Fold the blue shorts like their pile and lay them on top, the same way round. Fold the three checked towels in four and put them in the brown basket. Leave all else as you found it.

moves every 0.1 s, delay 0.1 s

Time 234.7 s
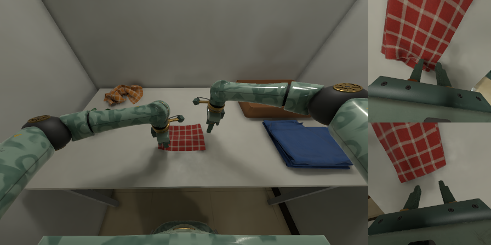C548 R531622351494600499507501600046e586546305 L478631331501600506519505402031e413565296 E500549

R499504513498494499500 L511511505500511501500
R499503510499495500500 L509508504500508501500
L505504501500504501500
R500499500500500500503
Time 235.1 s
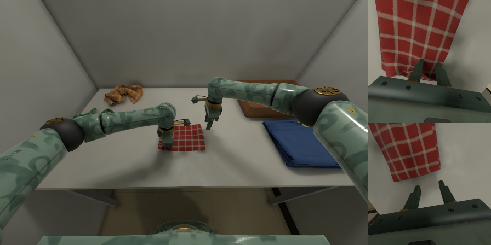C548 R531624356495600495498505600046e580549306 L483636333500600505503505400031e419568297 E500549

hold
hold
hold
hold
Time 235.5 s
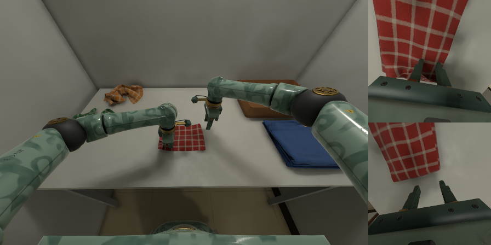C548 R531623356495600495498505600049e579549306 L483636333500600505502505400031e420569298 E500549

L491499499
R499500500 L483500498
R498500500 L479500497
R497500500 L479500497
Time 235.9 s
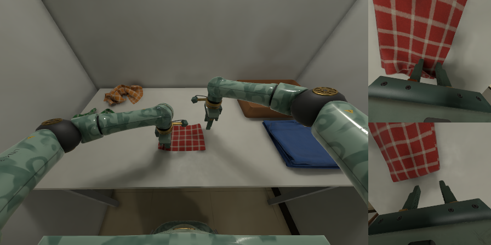C548 R531624356495600495498505600049e579549306 L478636333500600505502505400031e417568297 E500549

R498500501 L480499498
R498500501 L480500499500500500497
R497500500501500500500 L480500499500500500496
R496501500 L482500500
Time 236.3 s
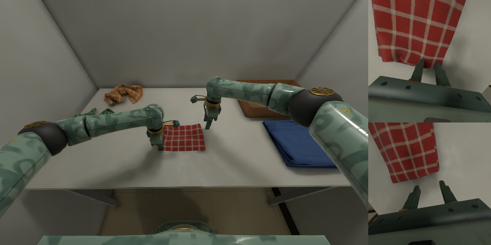C548 R530624357495600495498505600049e578550306 L469636332500600505502505400027e409568294 E500549

R496501501 L484499501501500500503
R495501501 L487499502
R495501501 L491498504500500500500
R495501501500500499500 L496496506
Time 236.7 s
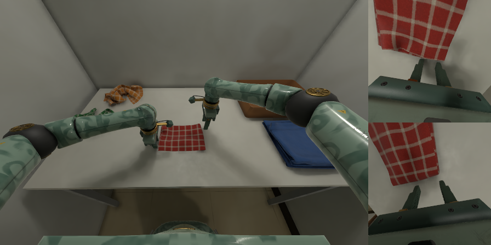C548 R528624357495600496498504600049e576550307 L463636333500600506502506400030e404567291 E500549

R494501502 L497489511
R493502502e490499502 L497483516
R493502502e491499501 L497483519
R492502502 L498486519500500500504
